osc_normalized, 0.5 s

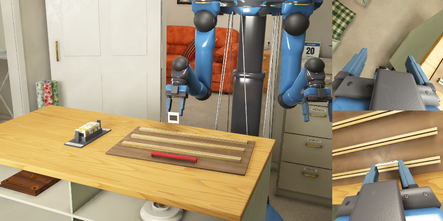R 440 -261 116, 44 2 -90, -2 -100 -3, 49. L 411 343 147, 45 17 -88, 36 -93 0, 94. Base. Camera 1997 205 629, -91 -30 -30, -31 95 1

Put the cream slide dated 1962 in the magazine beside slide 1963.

[0.139, -0.732, 0.002, 0.073, -0.002, -0.048, 0.06, 0.000, 0.000, 0.000, 0.000, 0.000, 0.000, -1.00, 0.000, 0.000, 0.000]
